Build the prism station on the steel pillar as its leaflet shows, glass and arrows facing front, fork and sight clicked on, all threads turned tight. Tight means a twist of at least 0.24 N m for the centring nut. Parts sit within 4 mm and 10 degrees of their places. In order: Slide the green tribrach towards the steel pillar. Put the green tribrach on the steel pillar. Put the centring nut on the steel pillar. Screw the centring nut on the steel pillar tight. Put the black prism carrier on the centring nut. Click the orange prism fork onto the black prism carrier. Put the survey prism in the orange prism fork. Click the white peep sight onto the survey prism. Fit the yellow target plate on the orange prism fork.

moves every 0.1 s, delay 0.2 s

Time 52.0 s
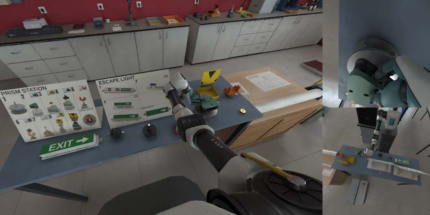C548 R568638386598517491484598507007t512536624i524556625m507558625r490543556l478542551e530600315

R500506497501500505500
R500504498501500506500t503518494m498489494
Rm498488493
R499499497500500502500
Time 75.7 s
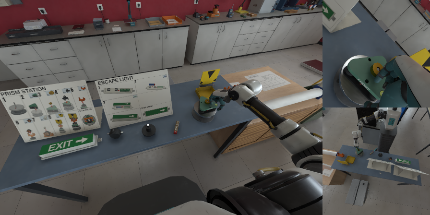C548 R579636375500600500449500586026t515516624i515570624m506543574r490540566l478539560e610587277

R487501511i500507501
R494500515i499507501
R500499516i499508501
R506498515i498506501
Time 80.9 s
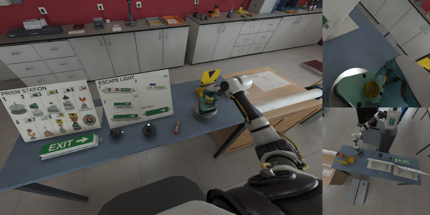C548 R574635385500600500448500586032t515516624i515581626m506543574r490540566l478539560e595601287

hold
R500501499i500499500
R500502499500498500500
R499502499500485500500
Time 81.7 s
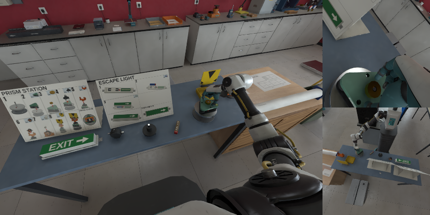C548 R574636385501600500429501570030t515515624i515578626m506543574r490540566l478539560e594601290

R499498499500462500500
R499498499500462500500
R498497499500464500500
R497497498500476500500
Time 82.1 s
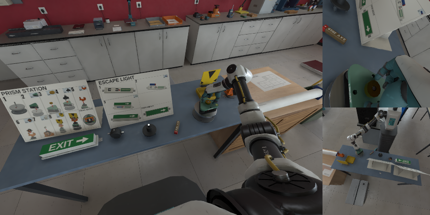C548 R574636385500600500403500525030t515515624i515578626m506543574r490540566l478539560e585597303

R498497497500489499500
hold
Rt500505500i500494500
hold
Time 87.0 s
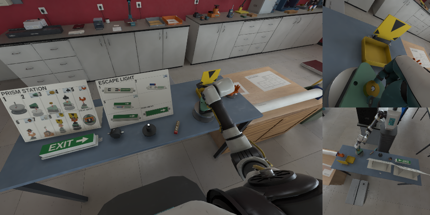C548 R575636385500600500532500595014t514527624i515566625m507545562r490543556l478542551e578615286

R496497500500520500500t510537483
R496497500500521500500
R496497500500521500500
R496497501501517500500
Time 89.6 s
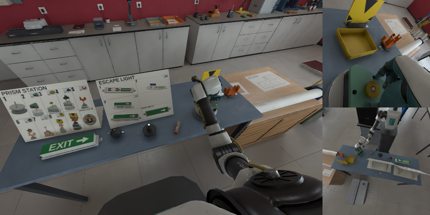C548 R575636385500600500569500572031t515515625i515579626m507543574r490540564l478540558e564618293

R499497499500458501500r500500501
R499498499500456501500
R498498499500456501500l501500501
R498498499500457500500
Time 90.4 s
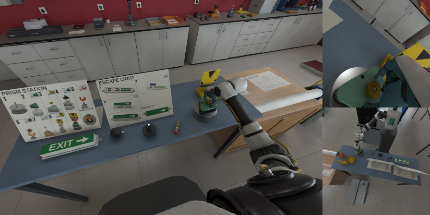C548 R574636385501600499465501594031t515515625i515579626m507543574r490540566l479540560e592606286

R499497500500457501500
R499498499500457501500
R499498499500457500500
R499498499500458500500
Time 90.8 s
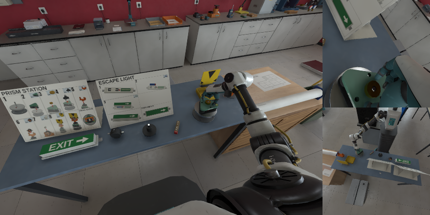C548 R574636385501600499419501558031t515515625i515579626m507543574r490540566l479540560e592600294

R499497499500459500500
R498497499500469500500
R497497498500485500500
R499498497500496499500
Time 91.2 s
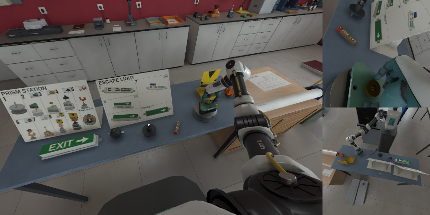C548 R574636385500600500400500505031t515515625i515578626m507543574r490540566l479540560e580593309

Rt500503500i500497500
Rt500505500i500494500
Rt500505500
Rt500505500i500494500
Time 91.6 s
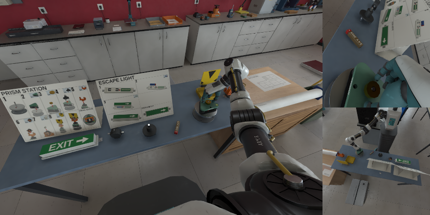C548 R574636385500600500400500497029t515516625i515577626m507543574r490540566l479540560e576590314

Rt500505500i500494500
Rt500505500i500494500
Rt500505500i500494500
Rt500502500i500498500
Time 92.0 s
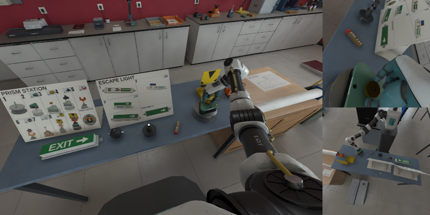C548 R574636385501600500400501498019t515523625i515569626m507543574r490540566l479540560e576590314

Rt501512497i502487496r500500499l500500499
Rt502526491i504473490m500500497r500500497l500500497
Rt504539483i507462481
Ri508462481m500500497r500500497l500500497
Rt504539483i508461481m500500497r500500497
Rm500500497r500500497l501501498
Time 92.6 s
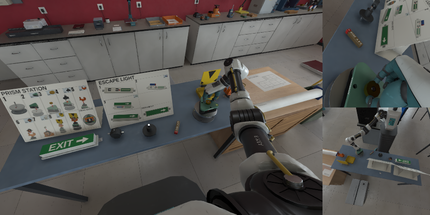C548 R574636385501600500400501498014t516526624i515567625m507544572r490540564l479540557e576590313

Rm500500497r500500497l501501498
Rm500500497r500500497l500501498
hold
Rm500500497r500501498l500500498
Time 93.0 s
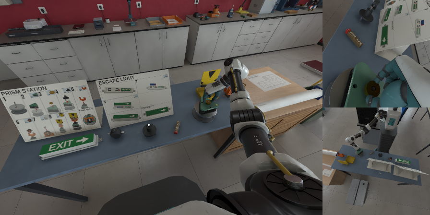C548 R574636385501600500400501498013t516527624i515567625m507544568r490540560l479540554e576590313

R499497497
R499497496
Ri508461480m500501498r499501499l500501499
hold
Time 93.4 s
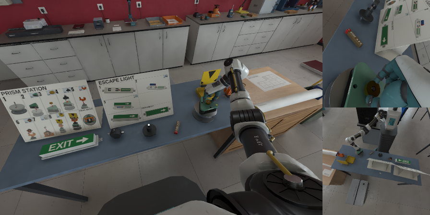C548 R574636385501600500400501498013t516527624i515567625m507544564r490541558l479541552e576590313

hold
R499497497500507500500r500501499
R499497497500515500500
R499497497500520500500
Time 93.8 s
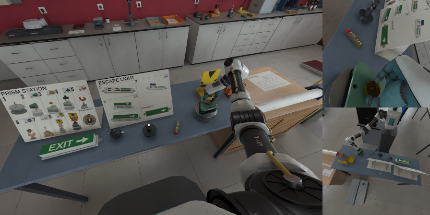C548 R574636385501600500400501499014t515527624i515567625m507545563r490541557l478542551e576591312

R499497497501520500500
R499497498501520500500
R499497498501521500500
R499497499500521500500t513538483i507461481r500501499
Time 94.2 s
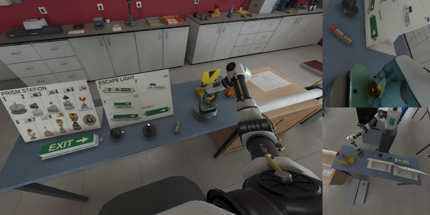C548 R574636385501600500403501524013t509527624i516566625m507545563r490542556l478542551e583596305

R500497499500520500500
R500497499501516500500t517538483i506462481
R500497499501511500500
R500497500501508500500t520538483
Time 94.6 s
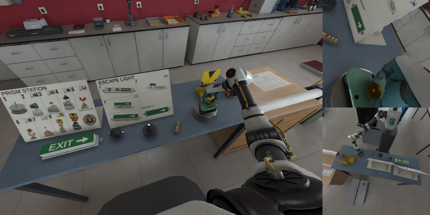C548 R574636385500600499413501549012t505528623i517565625m507545563r490543556l478542551e589599298

R501497500500508499500
R501497499500508499500t521539482
R501497499500508499500
R501497499501508500500t522539482
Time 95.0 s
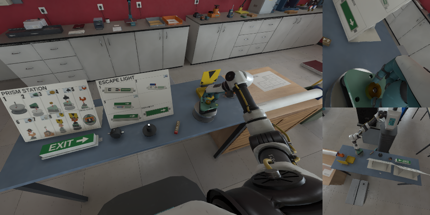C548 R574636385500600500419500558012t505528623i518565625m507545563r490543556l478542551e592599295

R500498498500499500500t523539482i505463482
R499498498
Rt523539481
R499498498
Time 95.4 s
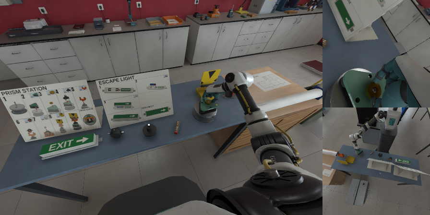C548 R574636385500600500420500560012t506528623i517566625m507545563r490543556l478542551e593599293

hold
Rt516535485i504467485
Rt509515497i501485496
Rt500499500i500501500
Rt500497500i500503500
Rt501496500i500505500
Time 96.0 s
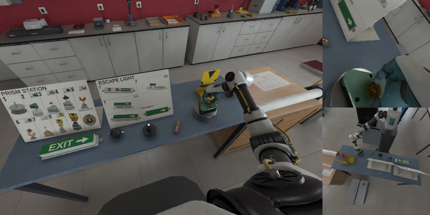C548 R574636385500600499420500560013t508527624i517566626m507545563r490543556l478542551e592599294

Rt504486500i499514500m500499504r500499504l500498502
Rt505487500i498515500m500498507r500499503l501497503
Rt505492500i498507499m499499509r500498506l501498505
Rr500499504
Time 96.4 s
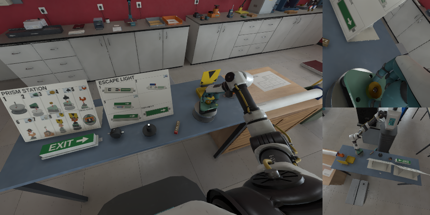C548 R574636385500600499420500560024t509520624i517573626m507544564r490542556l478541552e592599294

Rt502501501i500498500m500501504
Rr500500502l500500502
R499490499t501501500m500500502r500500502
R499480499r500500502l500500502
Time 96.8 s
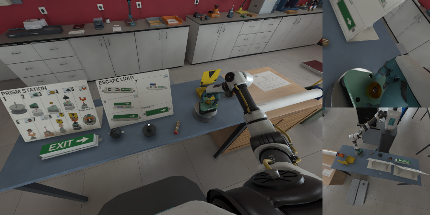C548 R574636385500600499420500560035t514512624i515580625m506543573r490541562l479539556e592599294

R499473499r500500502
R499474499l500500502
R499482499
Rr500499501
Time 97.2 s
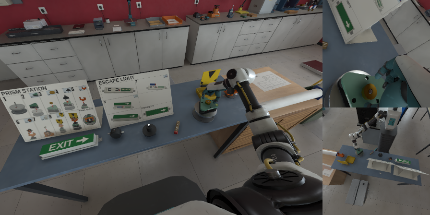C548 R574630385500600499420500560033t515513624i515580625m506543574r490541565l478539559e593597294

hold
hold
hold
hold
hold
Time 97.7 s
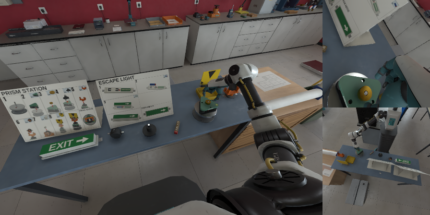C548 R574626385500600499420500560033t515513624i515580625m506543574r490540566l478539560e594596295

R499499500
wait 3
Ri500501500
Rt500495501i501506501m500500508
Rt500487501i504513501m499508528
Rt500480499i505520499m499535545
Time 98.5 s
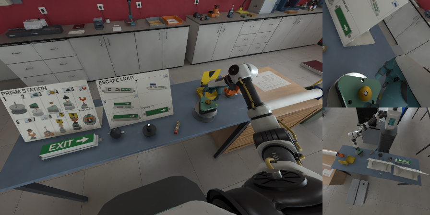C548 R574626385500600499420500560033t515513624i515580625m506543574r490540566l478539560e594596295

Rt501481498i506518498m500557539
Rt501487498i503511498m501545520
Ri503505499m501527503
Rm501513500
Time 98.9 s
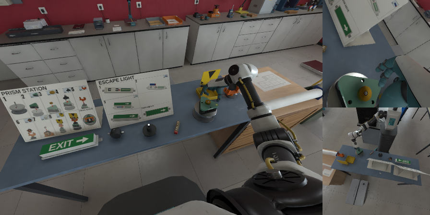C548 R574626385500600499420500560080t515494624i521601625m505576622r490540566l478539560e594596296

hold
Rm500504500
R496497497500499500500t500509501i500490501m500490499
R488495494500496500500t500512501i500488501m500488499
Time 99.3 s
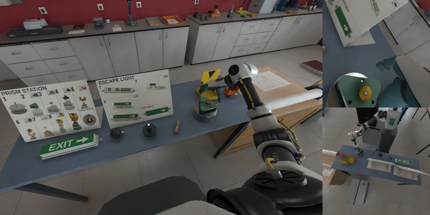C548 R574626385500600499420500560096t515488623i524606624m506606626r490540566l478539560e594596295

R478496489500492501500t499515501i500487500m500488500
R466500485500488501500t499513500i500488500m500487500
R458504482500486501500t500512500i500488500m500488500
R454504482501484500500i500496500m500497500l501500499
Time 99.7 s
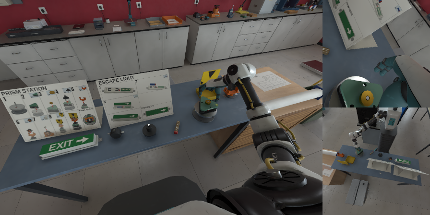C548 R569626383500600499417500556079t515500624i524593625m506594625r490540566l478539560e593597295

R458502485502485499500t500502500i500498500m500498500l501500500
R465499489502488499500t500508500i500495500m500495500r500500499l500500499
R476497493501493499500t501521497i499488499m500488498r500500497l500500498
R488497496t500503500i500498500m500498500r500501500l500501500
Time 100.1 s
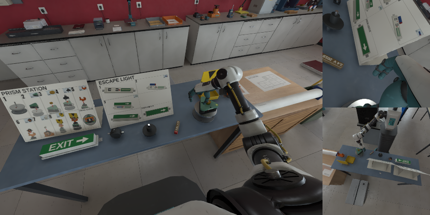C548 R553628377500600501407500538059t515511624i524584625m506585625r490540566l479539560e586604295

R496498498t500493500i500503500r500500501l500500501
hold
hold
R499498499501499500500
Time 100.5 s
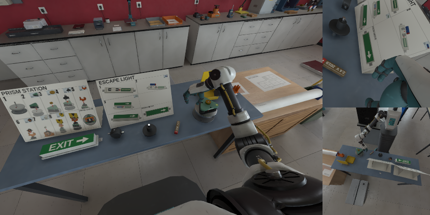C548 R547627375501600502405500532046t515518624i523579625m506580625r490540565l479539559e582606296

B498505506
B493516518
B488529532
B484537541
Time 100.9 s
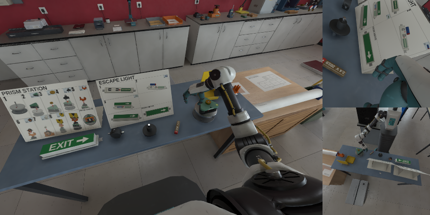C548 R547628375500600502405500531053t515513624i523581625m506581625r490540566l478539560e581606296

B482540546
B483539544
B487532536
B492521524
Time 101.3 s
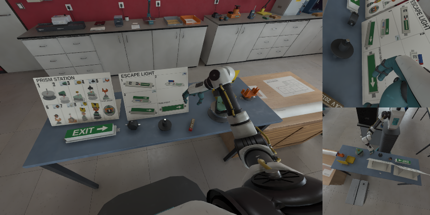C548 R546627375501600502405500531053t515513624i523581625m506581625r490540566l478539560e582607296

hold
hold
hold
hold
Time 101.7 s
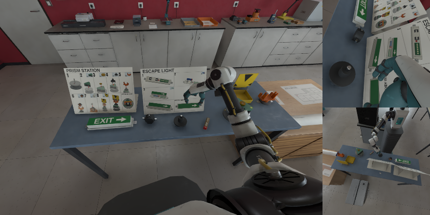C548 R548627376501600503405500531053t515513624i523581625m506581625r490540566l478539560e585606298

hold
hold
hold
hold
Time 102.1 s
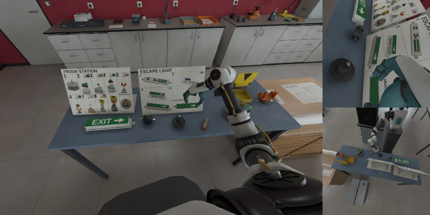C548 R547628375500600502405500531053t515513624i523581625m506581625r490540566l478539560e581606296

hold
hold
hold
R489504495500496500500
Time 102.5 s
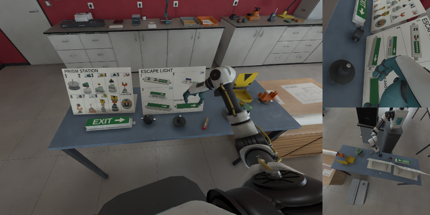C548 R547627376501600502405500531053t515513624i523581625m506581625r490540566l478539560e582606296

R479511491499492500500
R469519488499489500500
R465522487499488500500
R467520488499488500500
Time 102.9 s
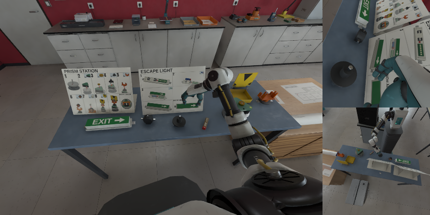C548 R543630374500600502404500526053t515513624i523581625m506581625r490540566l478539560e579608296

R474515491499491500500
R486507494500495500500
R495502497500498500500
hold
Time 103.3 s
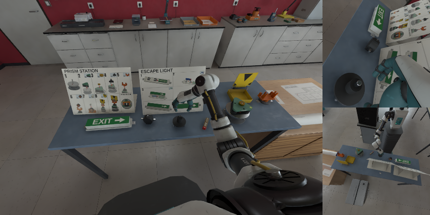C548 R531638370500600500401500511053t515513624i523581625m506581625r490540566l478539560e567615296

hold
hold
R498507491
R498516485
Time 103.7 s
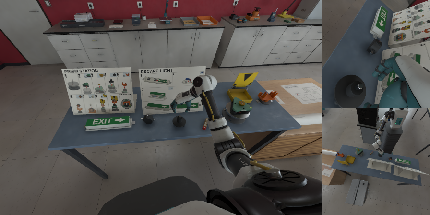C548 R530639370500600500400500509053t515513624i523581625m506581625r490540566l478539560e565615296

R498522484
R499520488
R499520493
R499518497
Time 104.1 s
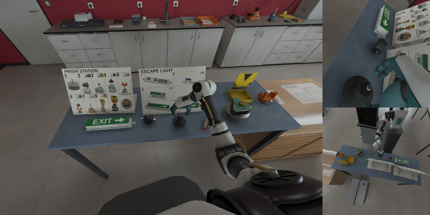C548 R530645366500600500400500509053t515513624i523581625m506581625r490540566l478539560e566618292

R498511499
R499503499500500500500
hold
Rt500506500i500495500m500495500
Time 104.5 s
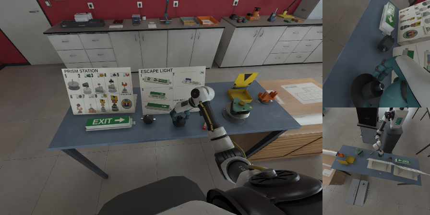C548 R529652364500600500400500509053t515513624i523581625m506581625r490540566l478539560e565620289

hold
Ri500495500m500495500
Rt500504500i500496500m500495500
Ri500496500m500495500
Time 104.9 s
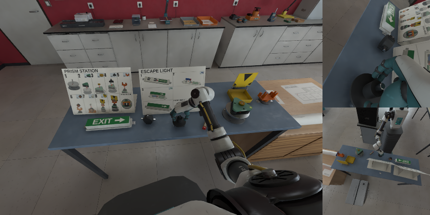C548 R530652364500600500400500509046t515517624i523577625m506577625r490540566l478539560e566620289

Rt500503500i500496500m500495500
Rt500503500i500496500m500495500
Rt500503500i500496500m500495500
Rt500503500i500496500m500495500
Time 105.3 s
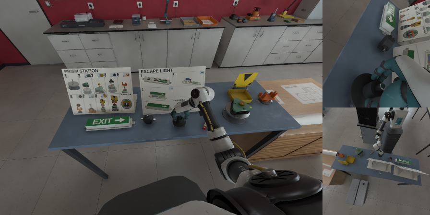C548 R530652364500600500400500510036t515520624i523572625m506571625r490540566l478539560e566620289

Rt500504500i500496500m500495500
Ri500496500m500501500
Rt500499500i500496500
Rt500504500i500499500m500497499
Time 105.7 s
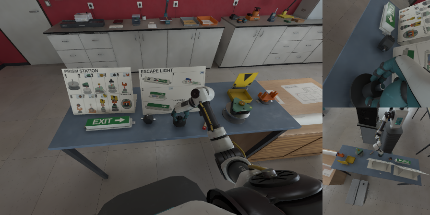C548 R530652364500600500400500509028t515524624i523567625m506566626r490540566l478539560e566620289

Rt500510498i500497499m500493498r500501498l501501498
Rr500500497
Rt501510498i499496499r500500497l501500497
R499497499t501510498r500500497l500500498
R499489499m500494498r500500497l500500498
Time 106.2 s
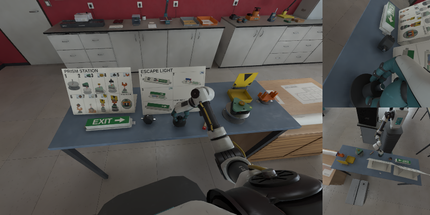C548 R530652364500600500400500510026t515525624i524566625m507566625r490540564l479540558e566620289

R499479499t501511497i500495498r500500497l500500498
R499473499t501512497m499493498r500500497l501501498
R499473499t501513497l500501498
R499482499t501514496i499494498m499492497r500501497l500501498
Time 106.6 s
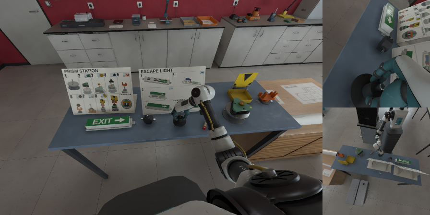C548 R530649364500600500400500510026t516525624i523566625m507566625r490540561l479540555e566620289

Ri499494499m500492497l500500498
Rt501515496i499493499m500491497l500501498
Rr499501499
R499497499
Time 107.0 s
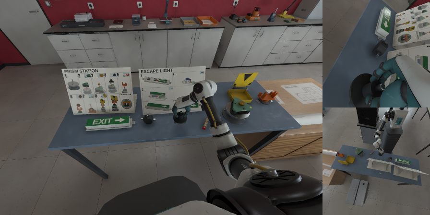C548 R530642364500600500400500510025t516526624i524566625m506566625r491541557l479541552e568618291

R503492502500501500500
R511484507500503499500r500502499
R523478514500506499500
R534475520500509498500
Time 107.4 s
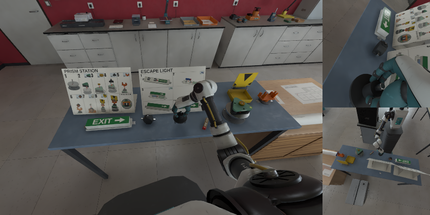C548 R530642364500600500400500510025t516526624i524565625m506566626r490542556l478542551e568618291

R544475522500512498500
R548477521500513498500
R552479518499515499500
R552481516499515500500
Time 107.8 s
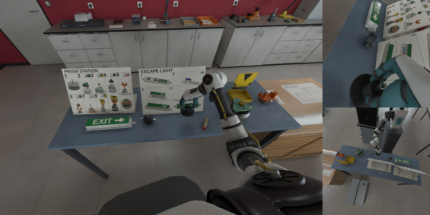C548 R542633372502600499402502521025t516526624i524565625m506565626r490543556l478542551e577610296

R554481514499516500500
R554482511499516500500
R554483508500516500500
R556483507500516500500
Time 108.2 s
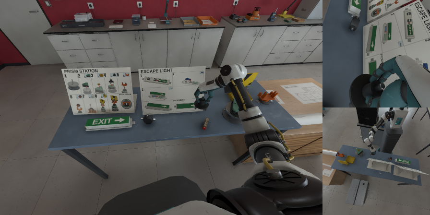C548 R564626379502600497409503541025t516526624i524565625m506565626r490543556l478542551e590599297

R556483505500517500500
R555483503501517501500
R556483501502517501500
R555483499502516500500
